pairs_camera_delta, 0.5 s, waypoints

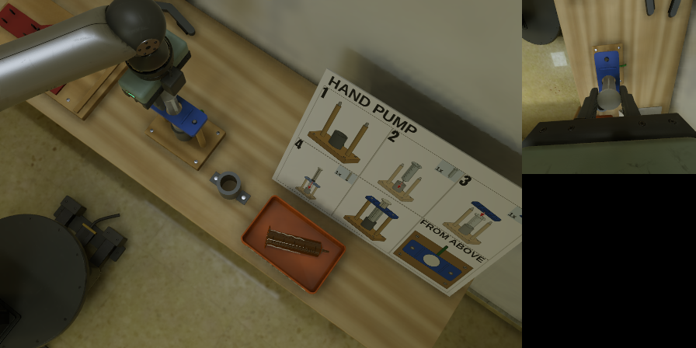R -160 -137 864, 0 24 97, 58 -79 19, 34. Camera 1027, 0 -24 -97

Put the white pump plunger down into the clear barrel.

position x=+0 y=+10 z=+41 rotation rx=-0.1 ry=-0.1 rz=-0.4 grip=-10
